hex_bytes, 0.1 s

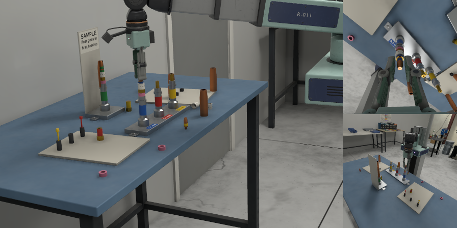R -111 370 1629, 0 100 0, -37 0 93, 19. Camera 1388, -1 29 96, 100 5 0

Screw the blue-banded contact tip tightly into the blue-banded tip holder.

8008008007FF801570CDD
